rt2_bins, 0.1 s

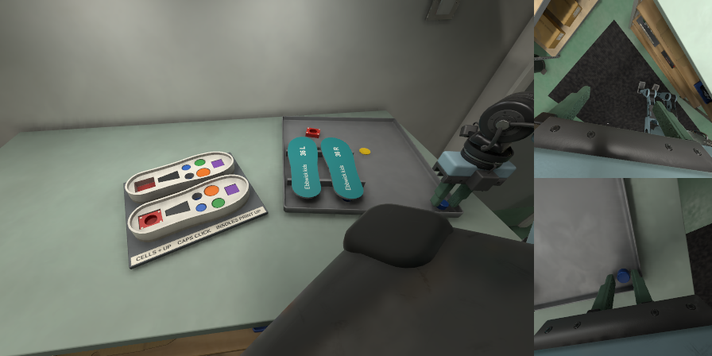R 173 -585 26, 0 1 -100, -71 -71 0, 29. L 359 480 320, 0 0 -100, 0 -100 0, 110. Base. Head -41 44. Camera 187 -55 423, 54 -48 -69, -66 -75 0

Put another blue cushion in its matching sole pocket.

0 128 128 128 128 128 128 220 128 128 128 128 128 128 0 128 128 128 128 128
